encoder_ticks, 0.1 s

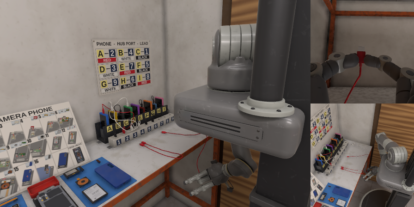R joints 61 105 -13 98 -26 -90 -75, 314 -263 582, 79 -1 -62, 3 100 3, 8, tips 0 -18 159, 30 120 161, 0 13 161, -30 126 155. Torso joints 873. Base. Camera -153 535 1267, 68 -68 -27, -72 -70 -4
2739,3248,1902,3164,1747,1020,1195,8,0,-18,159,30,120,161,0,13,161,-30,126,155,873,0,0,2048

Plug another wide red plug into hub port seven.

2739,3248,1902,3164,1747,1020,1195,0,0,-4,150,30,125,156,0,-9,146,-30,126,155,873,0,0,2048
